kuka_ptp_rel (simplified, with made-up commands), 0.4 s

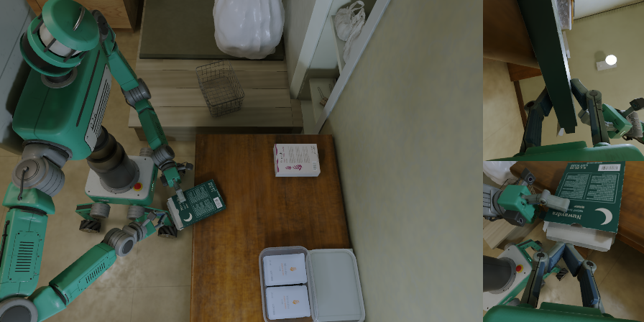R joints 97 89 38 139 38 13 43, 317 -286 533, 45 62 -64, 58 -75 -33, 0. L joints 12 2 118 90 -19 4 -60, 381 -215 505, 49 -87 0, 0 0 100, 23. Torso joints 242. Base. Camera 567 -620 1787, 2 42 -91, 100 6 5

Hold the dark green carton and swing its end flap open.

R: PTP_REL {A1 -1.16, A2 0.32, A3 -0.32, A4 -0.24, A5 -9.94, A6 -2.32, A7 -0.29}
L: PTP_REL {A1 1.63, A2 0.84, A3 -1.48, A4 4.25, A5 0.94, A6 4.47, A7 0.85}
L: GRIP(15.2)
